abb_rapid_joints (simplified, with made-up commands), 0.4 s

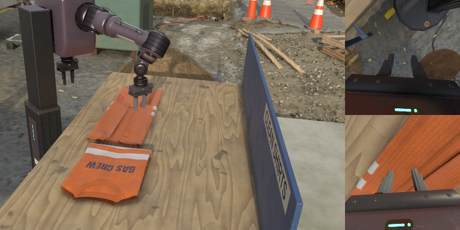R joints 63 72 -100 127 -65 -27 50, 281 -261 77, 0 0 -100, -100 1 0, 40. L joints 51 84 -109 142 -49 -44 41, 156 251 78, 0 -1 -100, -100 0 0, 38. Torso joints 841. Base. Camera -782 -1648 867, 62 66 -43, 75 -66 5
T_ROB_R: MoveAbsJ [63.4,72.3,-100.2,127.3,-64.6,-27.2,49.8], v10, fine, tool0;
T_ROB_R: g_MoveTo 40.0;
T_ROB_L: MoveAbsJ [51.1,84.5,-108.6,142.4,-49.0,-44.4,40.8], v10, fine, tool0;
T_ROB_L: g_MoveTo 38.0;
Set_torso [841.5];
Set_base [0.0,0.0,0.0];

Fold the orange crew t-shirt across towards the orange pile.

T_ROB_R: MoveAbsJ [64.6,68.0,-98.9,124.8,-67.3,-25.7,50.2], v60, fine, tool0;
T_ROB_L: MoveAbsJ [53.3,80.3,-105.9,141.3,-55.7,-42.3,50.5], v50, fine, tool0;
